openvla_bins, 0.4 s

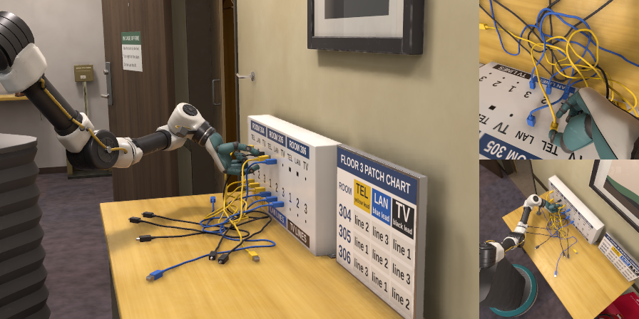R 39 1 1741, 97 2 -24, 2 98 19, 13, tips 15 27 124, 15 67 125, 7 43 74, -9 40 66, -21 39 61. Base. Camera 496, -2 -98 -19

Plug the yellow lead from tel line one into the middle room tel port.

129 127 127 128 128 128 11 128 131 128 128 124 128 128 128 128 128 128 128 128 129 127 128 128 128
